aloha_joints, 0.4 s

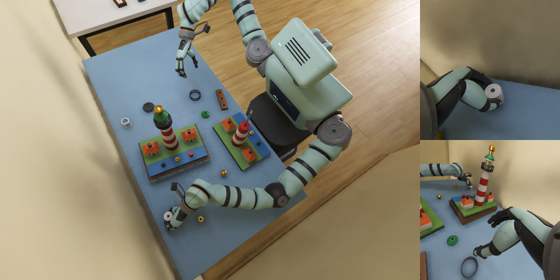R joints 85 127 -51 122 156 -59 25, 458 -300 202, -13 42 -90, 96 30 0, 59, tips 13 3 105, 18 75 105, 4 75 105. L joints 85 33 -35 64 48 -87 118, 809 148 23, 35 -35 -87, -71 -71 0, 27, tips 13 -20 104, 18 -59 105, 4 -60 105. Torso joints 75. Base. Camera 712 222 819, -24 -31 -92, -85 52 5
[1.488, 0.569, -0.619, 1.117, 0.841, -1.525, 2.054, 0.34, 0.013, -0.020, 0.104, 0.018, -0.059, 0.105, 0.004, -0.060, 0.105, 1.486, 2.212, -0.886, 2.137, 2.722, -1.036, 0.428, 0.74, 0.013, 0.003, 0.105, 0.018, 0.075, 0.105, 0.004, 0.075, 0.105, 0.075, 0.000, 0.000, 0.000]

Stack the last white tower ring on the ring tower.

[1.513, 0.575, -0.593, 1.138, 0.874, -1.587, 2.057, 0.15, 0.016, -0.048, 0.094, 0.017, -0.040, 0.099, 0.004, -0.049, 0.102, 1.486, 2.213, -0.887, 2.138, 2.723, -1.036, 0.427, 0.73, 0.013, 0.003, 0.105, 0.017, 0.075, 0.105, 0.004, 0.075, 0.105, 0.075, 0.000, 0.000, 0.000]
